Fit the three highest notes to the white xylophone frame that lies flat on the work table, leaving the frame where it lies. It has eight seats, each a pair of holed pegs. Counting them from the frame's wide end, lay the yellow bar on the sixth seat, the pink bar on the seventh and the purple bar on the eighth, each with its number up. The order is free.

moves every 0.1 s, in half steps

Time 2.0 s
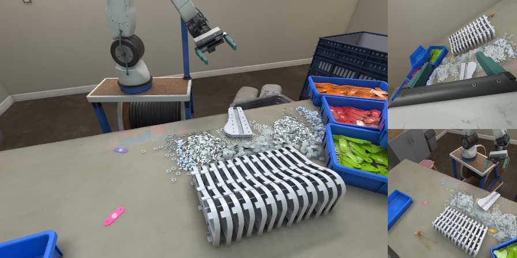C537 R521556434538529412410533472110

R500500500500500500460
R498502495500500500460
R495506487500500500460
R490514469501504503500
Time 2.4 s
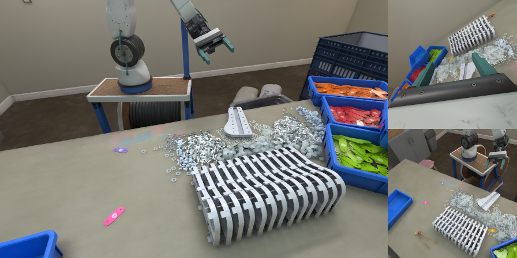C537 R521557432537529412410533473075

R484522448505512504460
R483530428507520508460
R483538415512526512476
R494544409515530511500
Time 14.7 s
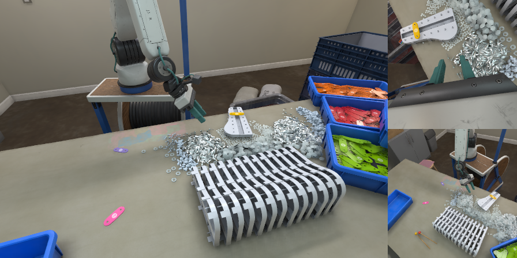C537 R504604402560580495491500400036

R413502437500506500500
R412502439499504502500
R411500440499504502500
R407500448500504500500
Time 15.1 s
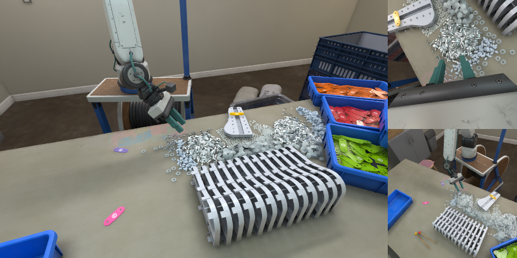C537 R482604387560580492487500401036

R403500457500504500500
R399500466499504502500
R397500476499504502500
R394502486500506500500
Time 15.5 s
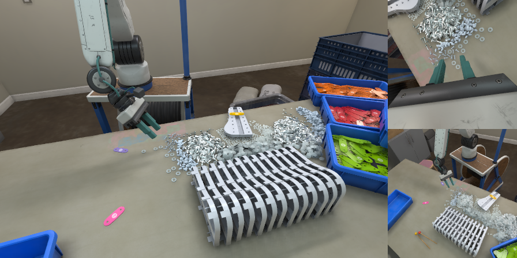C537 R459604380560580490484500401036

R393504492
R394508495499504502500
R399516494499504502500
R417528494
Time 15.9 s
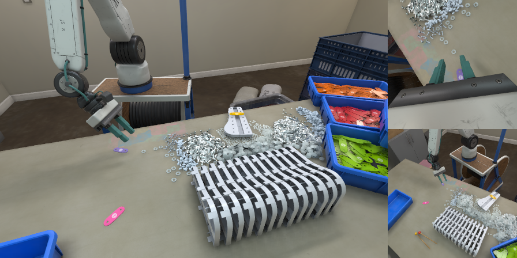C537 R436607378559580488481500402036

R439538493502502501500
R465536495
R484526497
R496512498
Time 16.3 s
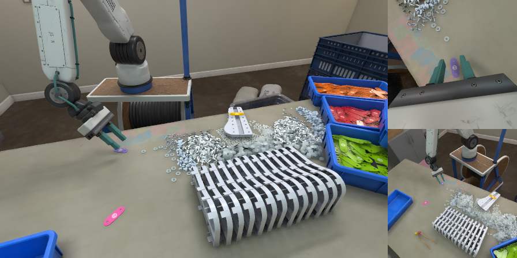C537 R429614377559580488480501402036

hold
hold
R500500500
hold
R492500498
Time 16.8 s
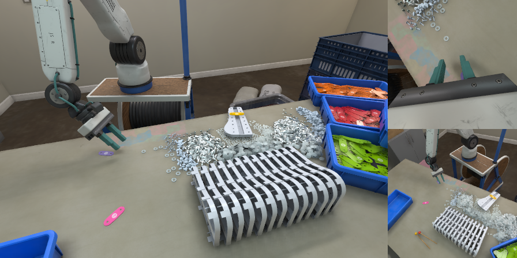C537 R429614377559580488480500402036

R480498495
R465498490500496500500
R457498489500494500500
R460500490500494500500
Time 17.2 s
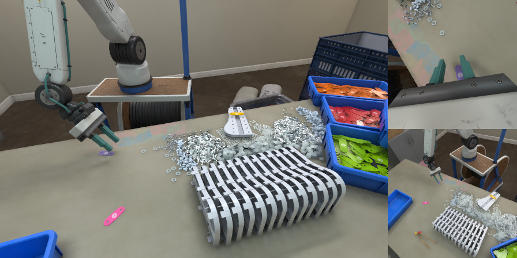C537 R424614375559580489482500402036

R474502494
R488502497500498500500
R498500499
R500500500
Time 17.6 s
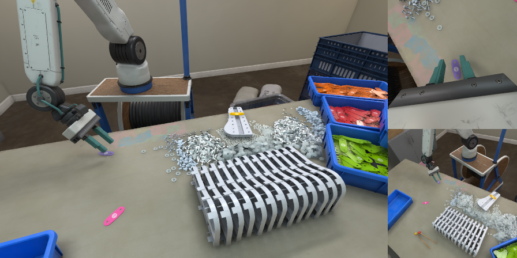C537 R419614374560580491484500401036

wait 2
R496504500
R491510500
R487518499500498500500
R486524498
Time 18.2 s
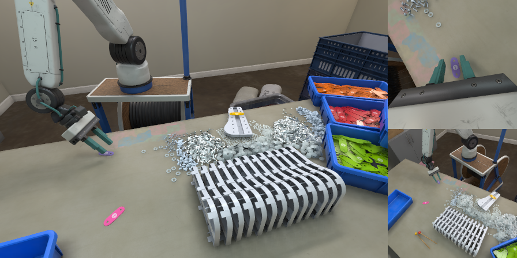C537 R417616374560580491485500401036

R489524499
R495520502
R499516502
R500508500
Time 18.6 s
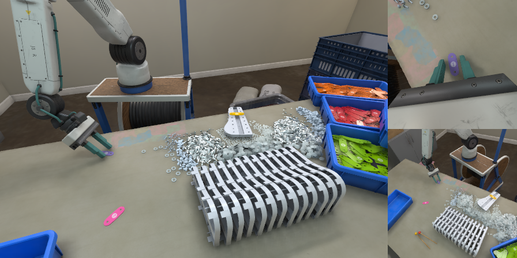C537 R416620374560580491485501401036

hold
R500502500499500502465
hold
R500502500500500500500
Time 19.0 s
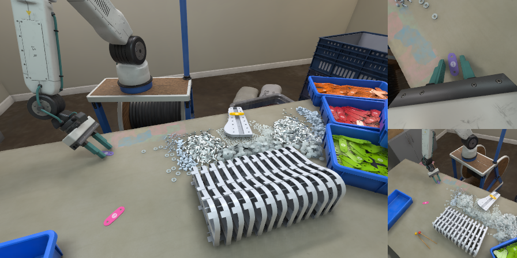C537 R416621374559580491485500401036

hold
hold
R502502501
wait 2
R502492501
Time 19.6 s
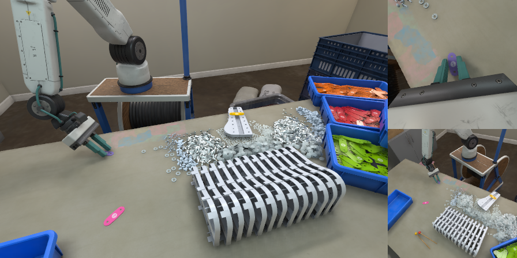C537 R416621374560580491485500401022

R502478501
R506454501
R515438501
R544434501500498500500
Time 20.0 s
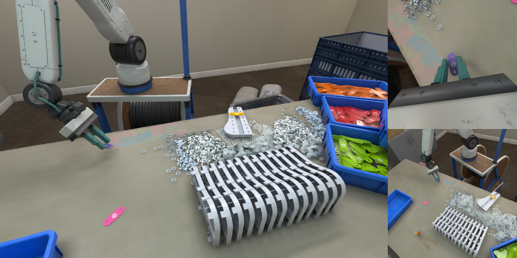C537 R418612374559580491485500401022

R572440501
R592458501500496500500
R602478504
R607490504501498498500
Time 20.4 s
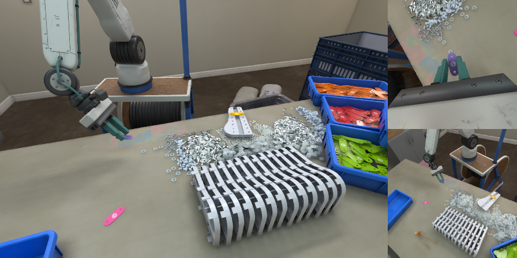C537 R440602375559580493488500401022

R606496505499498497500
R606500514499496497500
R604500522
R604500529500498500500
